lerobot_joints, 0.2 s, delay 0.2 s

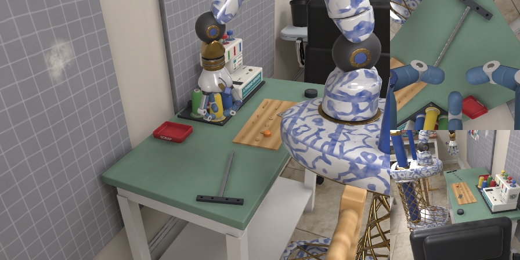R joints -21 15 11 125 -10 42 22, 373 170 988, 2 -6 -100, 95 30 0, 28, tips 0 -22 133, 19 11 132, -19 11 133. Torso joints 585. Base. Camera -82 960 1470, 49 -72 -50, -85 -51 -10
{"j1.pos": -21.3, "j2.pos": 15.0, "j3.pos": 11.0, "j4.pos": 124.6, "j5.pos": -9.7, "j6.pos": 41.9, "j7.pos": 21.9, "grip.pos": 20, "thumb_x.pos": 0.0, "thumb_y.pos": -21.9, "thumb_z.pos": 132.7, "index_x.pos": 19.2, "index_y.pos": 11.2, "index_z.pos": 132.1, "middle_x.pos": -18.6, "middle_y.pos": 11.0, "middle_z.pos": 132.7, "t1.pos": 584.6, "forward.pos": 0.0, "left.pos": 0.0, "turn_left.pos": 0.0}

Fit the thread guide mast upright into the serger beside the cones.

{"j1.pos": -20.5, "j2.pos": 14.6, "j3.pos": 11.6, "j4.pos": 124.4, "j5.pos": -9.7, "j6.pos": 42.5, "j7.pos": 21.8, "grip.pos": 19, "thumb_x.pos": 0.0, "thumb_y.pos": -21.7, "thumb_z.pos": 132.6, "index_x.pos": 19.3, "index_y.pos": 10.9, "index_z.pos": 131.9, "middle_x.pos": -18.5, "middle_y.pos": 11.0, "middle_z.pos": 132.8, "t1.pos": 561.5, "forward.pos": 0.0, "left.pos": 0.0, "turn_left.pos": 0.0}
